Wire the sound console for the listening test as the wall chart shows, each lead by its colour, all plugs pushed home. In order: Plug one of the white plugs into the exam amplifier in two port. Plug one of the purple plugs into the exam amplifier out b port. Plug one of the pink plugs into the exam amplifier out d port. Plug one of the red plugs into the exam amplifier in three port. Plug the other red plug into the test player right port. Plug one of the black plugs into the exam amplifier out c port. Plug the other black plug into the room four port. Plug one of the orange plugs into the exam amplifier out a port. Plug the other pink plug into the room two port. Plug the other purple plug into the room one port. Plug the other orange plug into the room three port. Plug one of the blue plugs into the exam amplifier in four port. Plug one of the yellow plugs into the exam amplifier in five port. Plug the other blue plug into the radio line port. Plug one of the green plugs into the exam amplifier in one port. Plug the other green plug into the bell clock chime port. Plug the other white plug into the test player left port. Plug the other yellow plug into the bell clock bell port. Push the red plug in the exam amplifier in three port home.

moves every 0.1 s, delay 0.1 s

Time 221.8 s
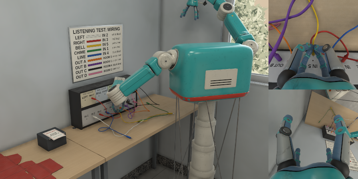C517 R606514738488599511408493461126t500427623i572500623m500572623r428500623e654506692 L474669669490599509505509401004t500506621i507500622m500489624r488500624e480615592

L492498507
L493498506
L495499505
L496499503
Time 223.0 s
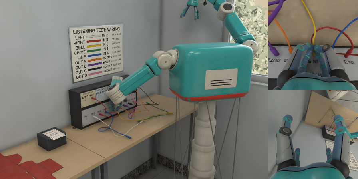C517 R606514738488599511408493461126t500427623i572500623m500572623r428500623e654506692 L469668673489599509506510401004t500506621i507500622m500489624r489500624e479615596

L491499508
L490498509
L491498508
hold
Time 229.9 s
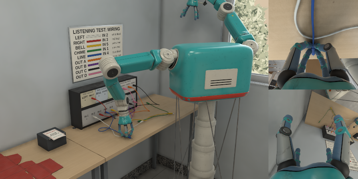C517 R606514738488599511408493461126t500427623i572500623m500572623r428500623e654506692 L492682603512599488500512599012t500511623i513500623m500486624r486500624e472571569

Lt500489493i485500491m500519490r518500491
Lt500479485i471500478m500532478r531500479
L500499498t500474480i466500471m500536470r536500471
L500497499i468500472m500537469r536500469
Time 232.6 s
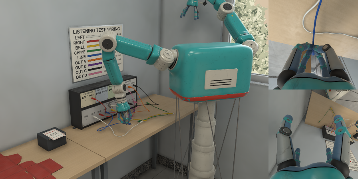C517 R606514739488599511408493461126t500427623i572500623m500572623r428500623e654506692 L490662611516598494458513590005t500505621i508500621m500487623r488500623e470542597

L494470527500459499500t500480484i470500474m500536470r535500470e514471510
L495471526501460499500t500478482i468500470m500538466r537500466e513476496
L496471526501458499500i468500471r537500467e514477492
L496470527500457499500t500483488i474500480m500532476r531500476e516477497
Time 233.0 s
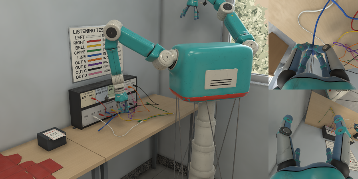C517 R606514738488599511408493461126t500427623i572500623m500572623r428500623e654506692 L488650624516599505413512548005t500505620i508500621m500487623r489500623e476528604

L495471529500457498500i474500479m500532475r531500475e516477504
L495474529500456499500t500481486i472500477m500534473r533500473e516479512
L495479529501456499500t500483487i474500479m500532475r531500475
L496484528501456499500t500480485i471500475m500535471r534500471
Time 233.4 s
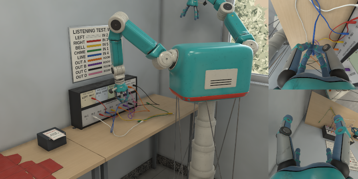C517 R606514738488599511408493461126t500427623i572500623m500572623r428500623e654506692 L486639636510599514402512484005t500505621i508500621m500487623r489500623e483518606

L496489523501465499500t500479484i469500473m500536469r535500469
L498493515500477499500t500480485i471500475m500535471r534500471
L498496510501484499500t500483488i474500480m500532476r531500476e505498508
L499497508501486499500t500485489i476500482m500530478r529500478e503499506
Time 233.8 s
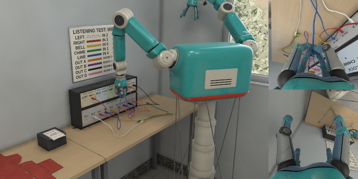C517 R606515739488599511408493461126t500427623i572500623m500572623r428500623e654506692 L484635645503599517419512442005t500505621i508500621m500487623r489500623e489513615

L499496508500486499500e501500504
L499496509500486500500e500500503
L499497510500484500500e500501503
L499498512500480499500e499503504
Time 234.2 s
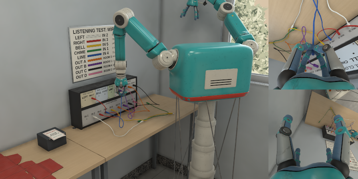C517 R606514739488599511408493461126t500427623i572500623m500572623r428500623e654506692 L483634649499598518433512427005t500505621i508500621m500487623r489500623e490513617

L498498514500478499500e498504505
L498498514500477499500e496505503
L497499518500472499500e489511498
L495500524500464499500e480520493
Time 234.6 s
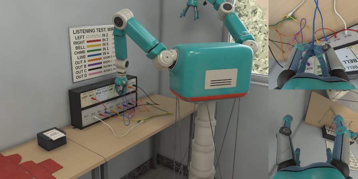C517 R606514739488599511408493461126t500427623i572500623m500572623r428500623e654506692 L482634656494599516461512409005t500505621i508500621m500487623r489500623e489514618

L491501527500465499500e476527492
L485503525500476500500e479527497
L485504519500488500500e485521500
L489502511501496500500e492513501
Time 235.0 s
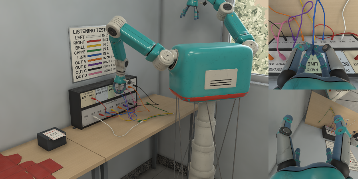C517 R606514739488599511408493461126t500427623i572500623m500572623r428500623e653506692 L477636667487598512502512401005t500505621i508500621m500487623r489500623e480524616

L494500505e496507500
L498499501e498503500
L500499499500500500500e499501500
hold
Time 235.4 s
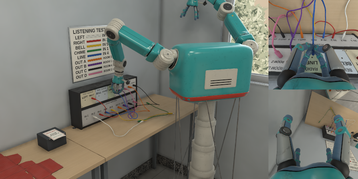C517 R606514738488599511408493461126t500427623i572500623m500572623r428500623e654506692 L475636669487598512503513401005t500505621i508500621m500487623r489500623e477528616

hold
hold
hold
hold
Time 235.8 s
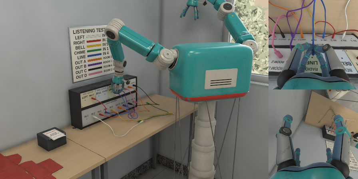C517 R606514739488599511408493461126t500427623i572500623m500572623r428500623e654506692 L475637669487598512503513401005t500505621i508500621m500487623r489500623e477528616

L500498498
hold
hold
hold
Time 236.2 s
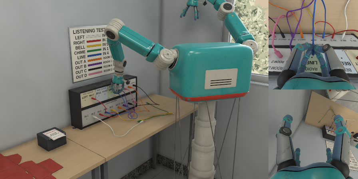C517 R606514739488599511408493461126t500427623i572500623m500572623r428500623e654506692 L475636669487598512503513401005t500505621i508500621m500487623r489500623e477528615

L499501503
L497503507
L494502509
L493501509
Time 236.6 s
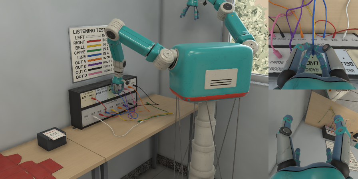C517 R606514739488599511408493461126t500427623i572500623m500572623r428500623e654506692 L474638671487598512503512401005t500505621i508500621m500487623r489500623e478528618

L493500507500501501500
L495499504
L496498503501500500500
Lt500482487i473500478m500533474r532500474
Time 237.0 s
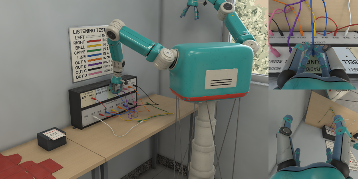C517 R606514738488599512408493461126t500427623i572500623m500572623r428500623e654506692 L472638673487598512502512401005t500505621i508500621m500487623r489500623e478529620

Lt500480484i470500474m500535470r535500470
Lt500478482i468500470m500538466r537500466
hold
L497498502
L496498503
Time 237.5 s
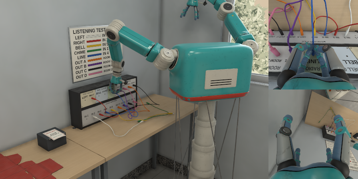C517 R606514738488599511408493461126t500427623i572500623m500572623r428500623e654506692 L472638674487598512503513401005t500505621i508500621m500488623r489500623e478530620

L493498506
L490498508
L489498509
L490498508
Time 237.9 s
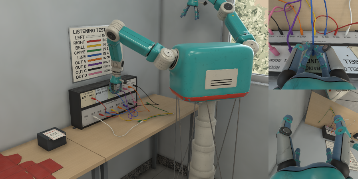C517 R607514738488599512408493461126t500427623i572500623m500572623r428500623e654506692 L471638674488599512503512401005t500505621i508500621m500488623r489500623e477530621

L491498508
hold
hold
L496499504501500501500
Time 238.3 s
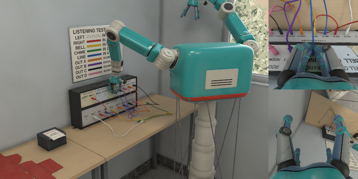C517 R607514738487599512408493461126t500427623i572500623m500572623r428500623e654506692 L471638675488599511502511401004t500505621i508500621m500488623r489500623e477531621

L500499501500500500500t500483487i474500479m500532475r531500475
L501499500t500497497i490500494m500515491r514500491
Lt500508502i504500501m500500499r499500499
Lt500510503i507500502m500497500r496500500
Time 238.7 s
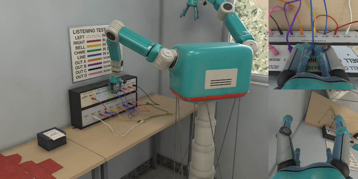C517 R606514739488599511408493461126t500427623i572500623m500572623r428500623e654506692 L471638675489599511502511401005t500506620i508500621m500488623r489500623e477530621

Lt500511503i508500502r496500500
Lt500509502i508500502m500497500r496500500
Lt500502500i503500501
L500498498t500504500i506500500m500494500r492500500
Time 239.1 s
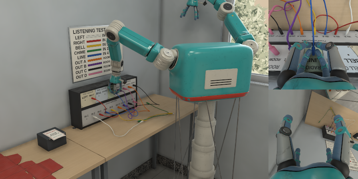C517 R606514739488599511408493461126t500427623i572500623m500572623r428500623e654506692 L471638675488599511502511401019t500517623i516500623m500485623r485500623e477530621

L502495497t500505500i506500500m500493500r490500500
L505490495t500505500
L510482491r496500500
L514477487r500500501
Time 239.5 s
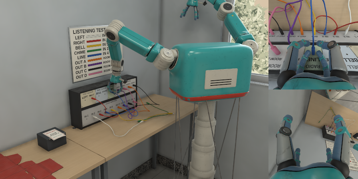C517 R606514739488599511408493461126t500427623i572500623m500572623r428500623e654506692 L472636674488599511502511401029t500522623i521500623m500479623r477500623e477530619

L517475485500500499500r502500500e492506463
L517475484499499499500r502500500e485522456
L517476484499500499500e478547452
L518477486e477568457
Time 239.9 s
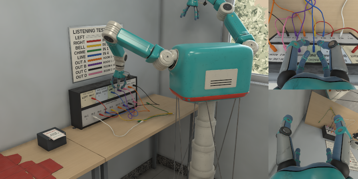C517 R606515739488599511408493461126t500427623i572500623m500572623r428500623e653506692 L478626668488599511503511401032t500523623i523500623m500478623r477500623e473533602

L517478486e486562472
L514478485499499500500e495537483
L513478486
L512481488
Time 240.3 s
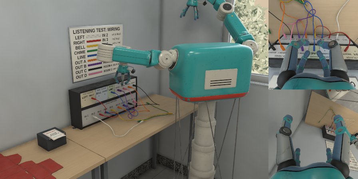C517 R606514738488599511408493461126t500427623i572500623m500572623r428500623e653506692 L485616663488599511503512401032t500523623i523500623m500478623r477500623e467557588

L508487491
L504493495
hold
hold
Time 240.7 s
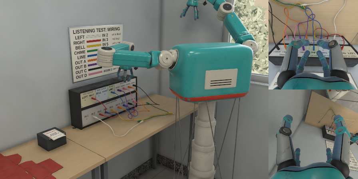C517 R606514738488599511408493461126t500427623i572500623m500572623r428500623e653506692 L488610659488599511503511401032t500523623i523500623m500478623r477500623e467561586

L500499500
hold
L500499500500500499500
L500500501500499499500
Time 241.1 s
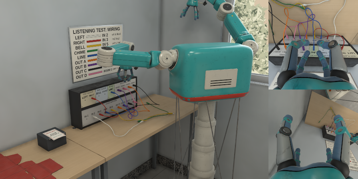C517 R606514738488599511408493461126t500427623i572500623m500572623r428500623e653506692 L488610659488599511503511401032t500523623i523500623m500478623r477500623e467561586

L501502503501498498500e499505502
L501503504502497497500e499512503
L501504505502497496500e498514501
L502505507502497496500e498514505
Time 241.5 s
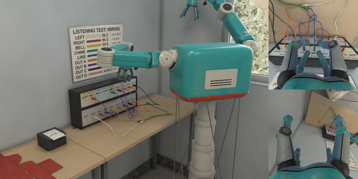C517 R606515739488599511408493461126t500427623i572500623m500572623r428500623e653506692 L488612660491599512506512401032t500523623i523500623m500478623r477500623e466563587

L504506509502496495500e497518507
L506508512502496494500e498519510
L508509514502496493500e498520512
L511509517502497493500e498522516
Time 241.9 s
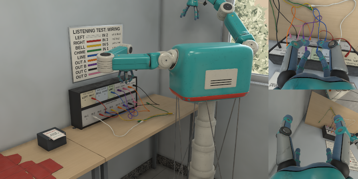C517 R606514739488599511408493461126t500427623i572500623m500572623r428500623e654506692 L490615665498599514513514402032t500523623i523500623m500478623r477500623e465570590

L515510519502498492500e499523520
L518510522502499492500e500523524
L522509524501499492500
L526508526501500493500
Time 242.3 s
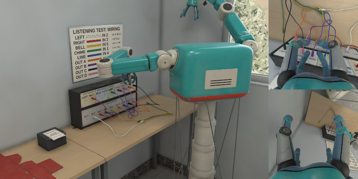C517 R606514738488599511408493461126t500427623i572500623m500572623r428500623e654506692 L496620673508598517519515403032t500523623i523500623m500478623r477500623e465580598

L530508527500502494500e503519536
L533506527500504494500e504512538
L536504527500505495500e506509540
L538503527499505497500e509507545
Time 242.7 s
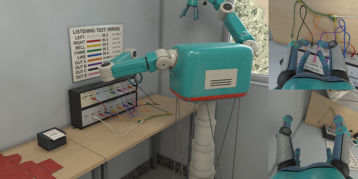C517 R606514739488599511408493461126t500427623i572500623m500572623r428500623e654506692 L509624685518597516518513402032t500523623i523500623m500478623r477500623e466587614

L540501525499506499500e511503546
L540499523499507501500e513496547
L539498520499507503500e515493546
L538498517499507504500e517490544
